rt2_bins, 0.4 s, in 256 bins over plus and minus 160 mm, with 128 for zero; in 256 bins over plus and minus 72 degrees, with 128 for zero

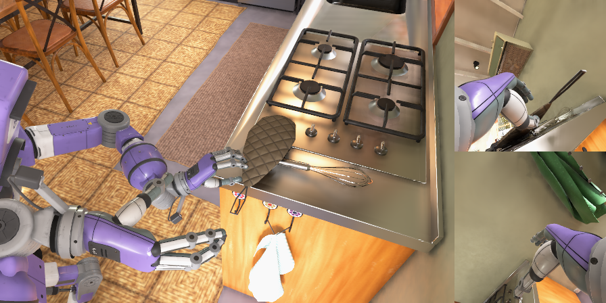R 468 -303 1254, 93 32 -17, 30 -95 -11, 96, tips 15 -12 123, 21 106 124, 4 106 125, -13 107 122. L 660 -70 972, 94 -21 -26, -27 0 -96, 39, tips 15 -22 124, 21 -74 125, 4 -76 125, -12 -76 122. Camera 413 -562 1650, 27 62 -74, 92 -40 0

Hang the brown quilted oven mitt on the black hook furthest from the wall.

0 128 128 128 128 128 128 0 128 128 128 128 128 128 128 128 128 128 128 128 147 123 122 128 128 128 145 128 134 129 128 124 128 128 127 128 128 128 128
